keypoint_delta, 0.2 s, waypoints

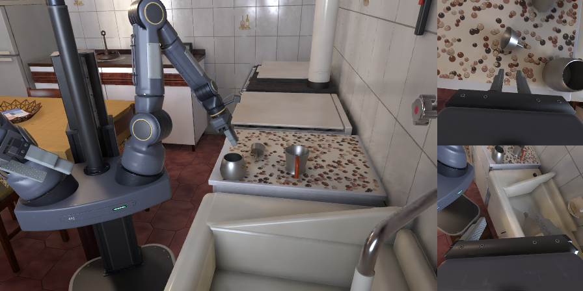R -309 269 462, 62 68 38, 76 -42 -49, 110. L 45 499 1045, 45 89 -7, -17 1 -99, 26. Camera 560, -1 44 90, 100 3 0

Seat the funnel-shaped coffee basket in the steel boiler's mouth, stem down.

R500500500 L522494512457507449507506517
